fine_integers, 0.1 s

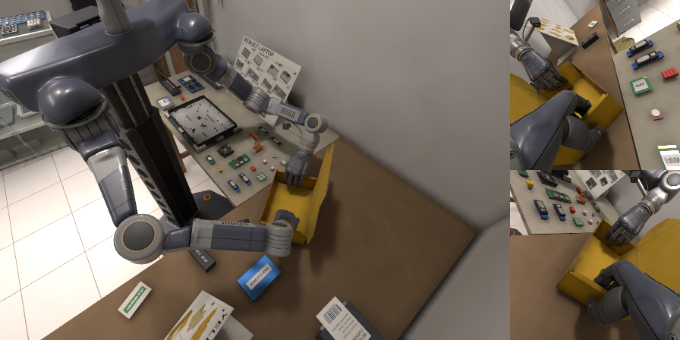R 534 -57 43, 0 0 -100, -19 98 0, 11, tips 16 36 121, 20 61 123, 4 63 123, -13 64 121, -27 66 109. L 478 168 37, 0 0 -100, 6 100 0, 4, tips 16 -41 122, 21 -61 125, 4 -58 124, -13 -56 122, -27 -61 109. Base. Camera 648 -390 805, -32 53 -78, 87 50 -2
53390,-5716,4273,-3077,31258,31,1073,1576,3647,12106,2032,6138,12320,388,6302,12343,-1285,6401,12111,-2742,6624,10896,47752,16766,3749,-870,-31383,54,351,1581,-4089,12173,2058,-6104,12499,444,-5776,12391,-1269,-5557,12198,-2747,-6133,10862,0,0,0

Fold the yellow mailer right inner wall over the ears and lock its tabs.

53111,-5603,3707,-2942,31281,35,30,1810,5480,11382,2006,5287,12083,399,6193,12291,-1286,6432,12113,-2702,6652,10890,47880,16843,3500,-947,-31367,25,31,783,-6259,11081,2000,-4310,11797,444,-5476,12291,-1269,-5557,12098,-2740,-6154,10943,6,-17,-2
